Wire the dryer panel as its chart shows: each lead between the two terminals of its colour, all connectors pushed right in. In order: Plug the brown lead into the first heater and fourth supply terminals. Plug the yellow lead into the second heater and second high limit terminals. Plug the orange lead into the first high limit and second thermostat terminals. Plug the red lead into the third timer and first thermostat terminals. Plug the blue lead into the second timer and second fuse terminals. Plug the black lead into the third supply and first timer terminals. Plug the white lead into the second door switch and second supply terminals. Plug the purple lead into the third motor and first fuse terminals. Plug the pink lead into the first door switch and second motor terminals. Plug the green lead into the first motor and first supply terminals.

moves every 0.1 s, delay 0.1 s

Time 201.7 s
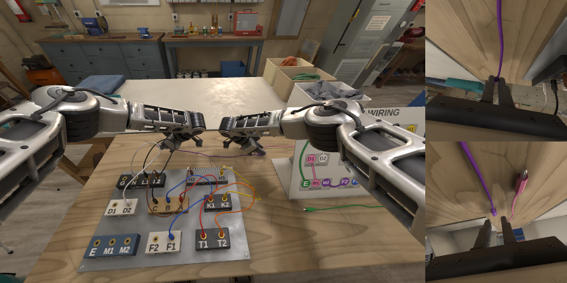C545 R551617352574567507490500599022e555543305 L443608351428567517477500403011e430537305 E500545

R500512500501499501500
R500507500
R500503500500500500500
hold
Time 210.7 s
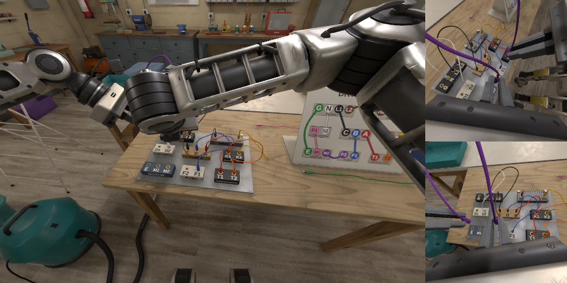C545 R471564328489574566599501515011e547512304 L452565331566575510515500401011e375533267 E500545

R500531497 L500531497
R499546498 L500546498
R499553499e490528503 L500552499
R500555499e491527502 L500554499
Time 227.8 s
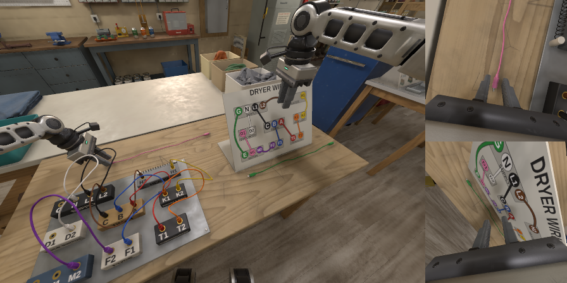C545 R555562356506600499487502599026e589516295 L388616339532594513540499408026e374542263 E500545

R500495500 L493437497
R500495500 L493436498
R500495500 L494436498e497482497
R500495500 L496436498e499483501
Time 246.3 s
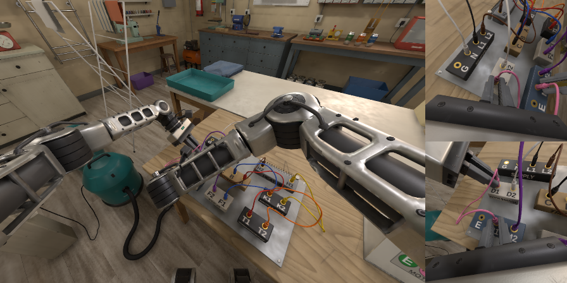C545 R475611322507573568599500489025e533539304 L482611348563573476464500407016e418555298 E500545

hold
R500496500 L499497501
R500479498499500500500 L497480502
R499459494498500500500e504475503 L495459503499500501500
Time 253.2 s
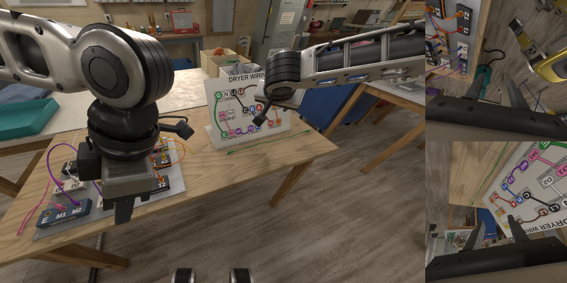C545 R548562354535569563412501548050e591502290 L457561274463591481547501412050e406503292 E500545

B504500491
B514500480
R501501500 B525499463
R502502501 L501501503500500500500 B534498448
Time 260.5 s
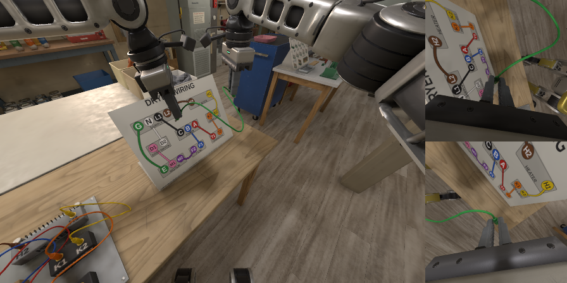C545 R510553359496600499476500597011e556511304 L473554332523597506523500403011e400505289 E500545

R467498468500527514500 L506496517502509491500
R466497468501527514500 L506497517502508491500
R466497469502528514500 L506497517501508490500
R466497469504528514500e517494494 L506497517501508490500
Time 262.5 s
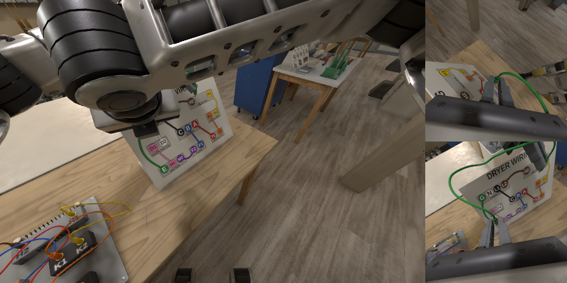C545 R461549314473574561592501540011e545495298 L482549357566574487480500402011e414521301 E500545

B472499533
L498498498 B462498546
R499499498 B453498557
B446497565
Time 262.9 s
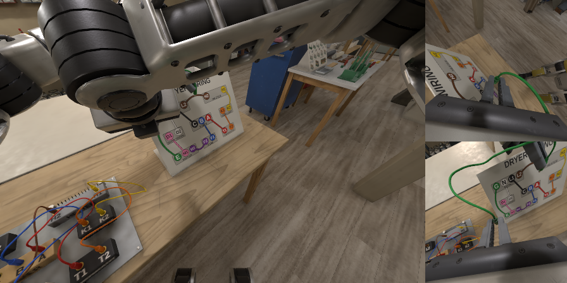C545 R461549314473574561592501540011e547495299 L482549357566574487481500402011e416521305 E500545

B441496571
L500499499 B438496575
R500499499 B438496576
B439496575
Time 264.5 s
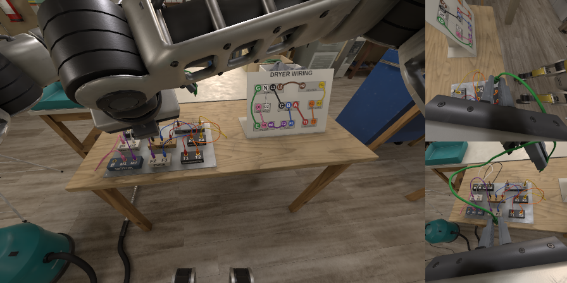C545 R461549314473574561592500540011e546496295 L482549357566574487481501402011e416521301 E500545

R500500501 B549503567
R499500500 B554504572
L498500500 B556504576
B557504577
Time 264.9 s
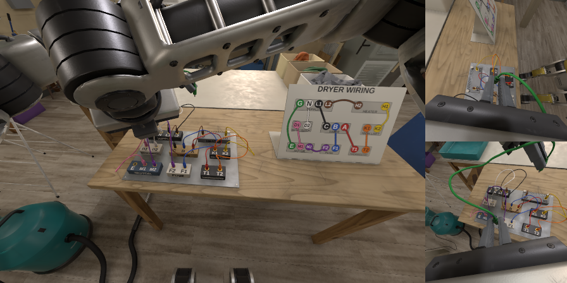C545 R461549314473574561592500540011e547496293 L482549357566574487481500402011e416521300 E500545

B556504576
B554504572
B549503567
B543502559
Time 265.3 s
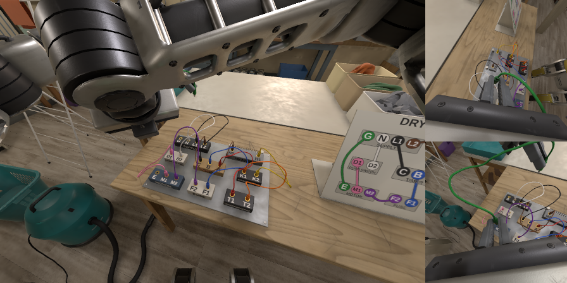C545 R461549314473574561592500540011e546495294 L481549357566574487481500402011e416521300 E500545

L501499499 B536502549
B528501538
B519500526
R501499499 L501499499 B509500513
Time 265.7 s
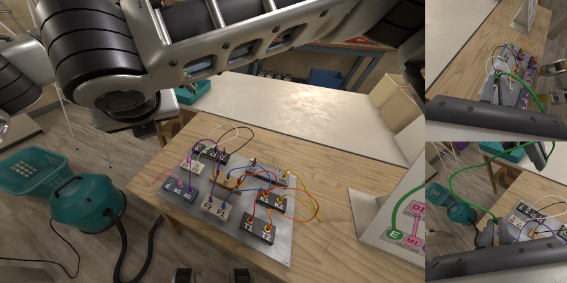C545 R461549314473574561592500540011e546495296 L482549357566574487481500402011e415521300 E500545

R502499499500500500500 L502499498
hold
hold
hold
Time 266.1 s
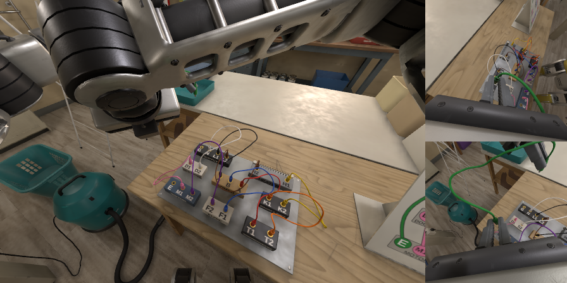C545 R461549314473574561592500540011e545496298 L482549357566574487480500402011e414521301 E500545

R501516498500505500500 L502516499
R503533496500511500500 L504533497
R502549496500514500500 L504549497
R501557498500515500500e468523503 L502557499e497525500
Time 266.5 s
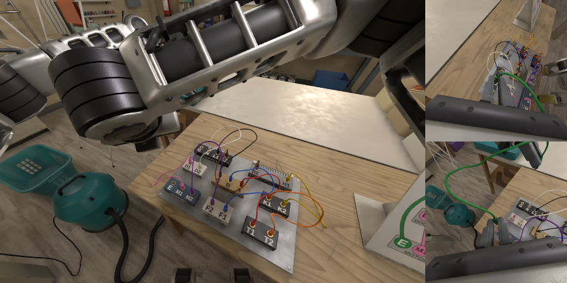C545 R462558313479574564595500530011e541498298 L483558356566574487480500402011e413524301 E500545

R500560499500513500500e467527502 L501560499500501500500e499526501
R499558499500511500500e471531502 L500558499e502527500
R500555499500508500500e478534502 L500555500500500500500e505526499
R500550500500505500500e488543505 L500551500
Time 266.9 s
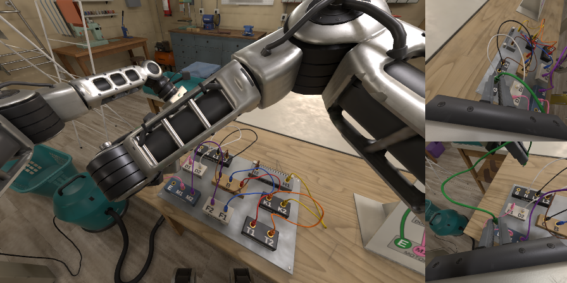C545 R462583312492574566599500512011e528510300 L484583356566574486479500402011e413536300 E500545

R500544500500504500500e496551506 L500544500
R500538499500503500500e499549504 L500538500
R499529499500502500500e502540501 L500529500
R500521500e503530500 L500521499
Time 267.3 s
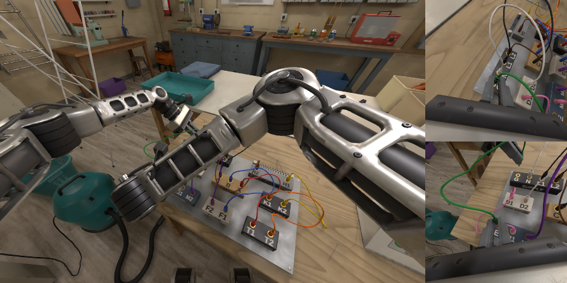C545 R462601312496574567600500507011e525529301 L484601356566574486480500402011e415545300 E500545

R501512500e501518499 L500511500
Re502508500
hold
hold
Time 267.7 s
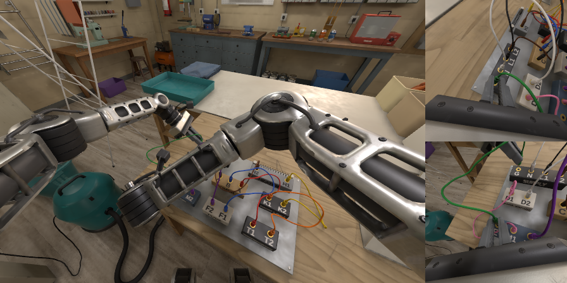C545 R462606312496574567600500506011e526538301 L484606356566574487480500402011e417548300 E500545

hold
hold
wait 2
R500504500 L500503500
R500508499e501511499 L500507500
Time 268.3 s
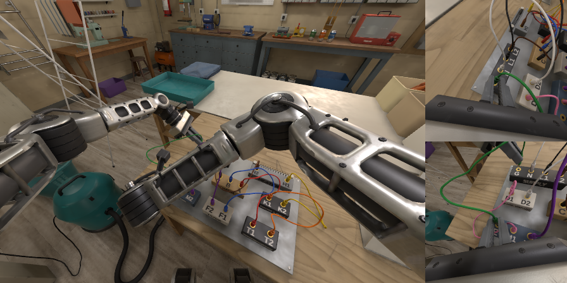C545 R462606312496574567600500506011e526538301 L484606356566574487480500402011e417548300 E500545

R499510499e500515498 L500510500
R500509500e501515498 L500510500
R500509500e501513498 L500509500
R500511500e502514498 L500511500
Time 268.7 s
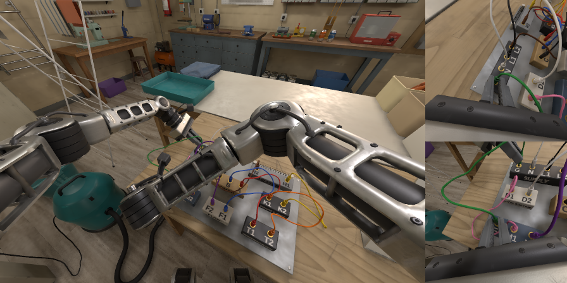C545 R461609312496574567600500506011e526542301 L484609356566574486480500402011e418550300 E500545

R500514501e503514498 L500514500
R500515501e504514498 L500515500
Re502511498 L500512500
hold
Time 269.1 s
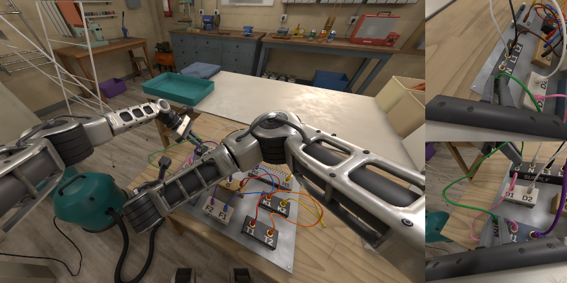C545 R461611313496572569600500506011e527547301 L483611357566574487480501402011e419552301 E500545

R500513501496500500500
hold
hold
R500506500 L500506500
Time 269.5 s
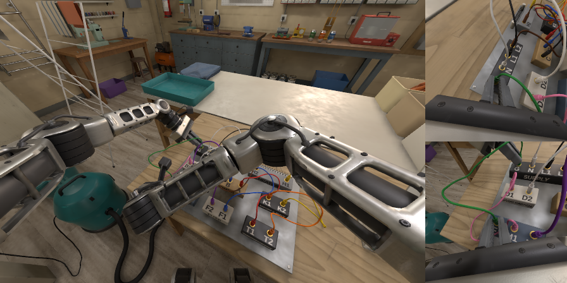C545 R461611313496572569600500505011e527548301 L483611357567573487480501402011e419552301 E500545

R500501500496499500515 L500501500499500502515
R500500500 L500500500
R500498500
hold
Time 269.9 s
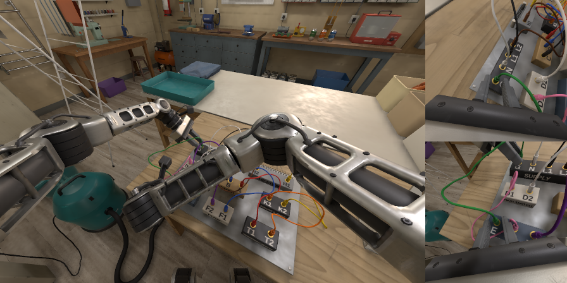C545 R462611312496574567600500506026e528548300 L484611356566574486480499402026e419551300 E500545

R500496500 L499497501
R500478498 L497478501
R500457495e503476506 L494456502
R500442494500498500500e505469507 L493440502
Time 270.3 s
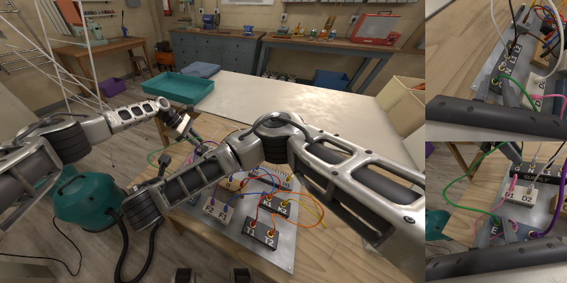C545 R462607311496574567600500506026e528546301 L483607356566574486480499402026e418549300 E500545

R501435494500496500500e506465506 L493435502
R501432495500494500500 L494432502
R501432496500491500507 L495432501499501500507e497465502
R501434498500484500500 L497434501
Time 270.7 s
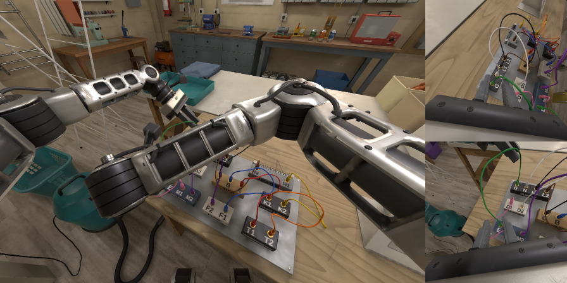C545 R462580309492575566599501512026e531532304 L480580357566574487480500402026e412536300 E500545

R502439500501480500527 L499439501500500500530
R501452501501483501500 L500453500
R500467501500489501500 L500468500
R499484500500495500500 L500484501
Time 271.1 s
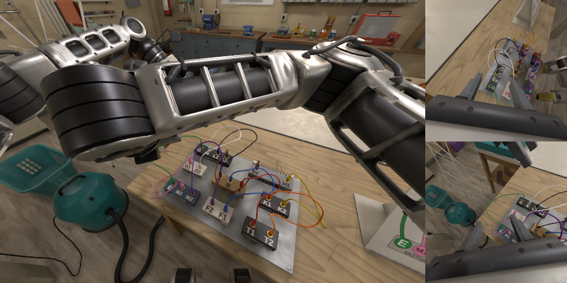C545 R462555308475574563593501535060e541520305 L479554357565574486480500402061e412524301 E500545

R500495500
hold
hold
hold
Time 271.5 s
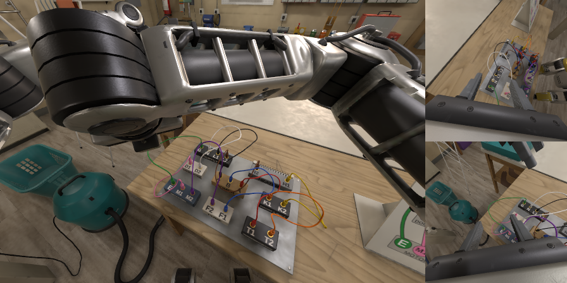C545 R463550308472574561592501540060e543518305 L479550357565574486480499402061e414522301 E500545

hold
hold
hold
hold
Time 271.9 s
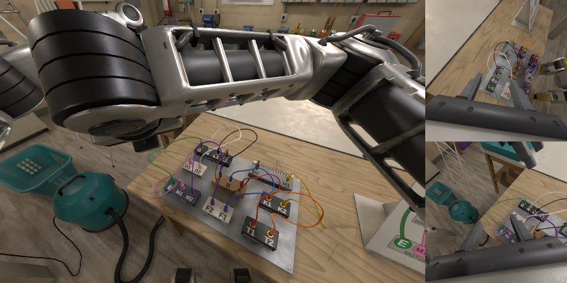C545 R463550308472574561592501540060e543518305 L479550357566574486480499402061e414522301 E500545

hold
hold
hold
hold
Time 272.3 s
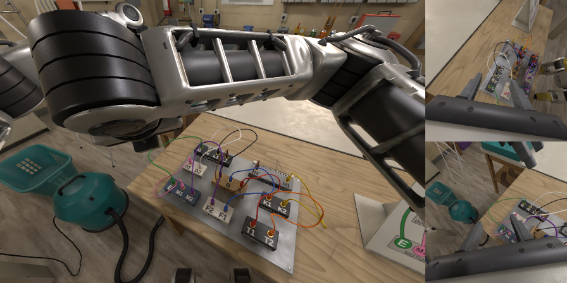C545 R463550308472574561592501539060e542518305 L479550357566574486480499402061e414522301 E500545

hold
hold
hold
hold
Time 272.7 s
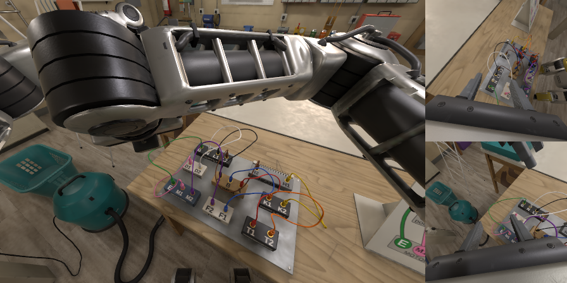C545 R463550308472574561592501539060e542518305 L479550357566574486480499402061e413523301 E500545

hold
hold
hold
hold
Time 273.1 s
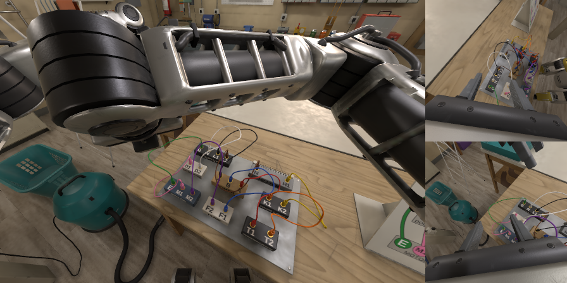C545 R463550308472574561592501539060e542518305 L479550357566574486480499402061e413523301 E500545

hold
hold
hold
hold
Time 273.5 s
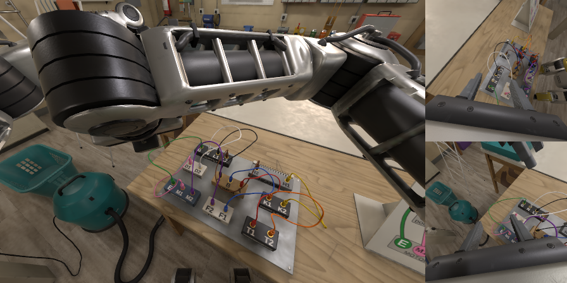C545 R463550308472574561592501539060e542518305 L479550357566574486480499402061e413523301 E500545

done
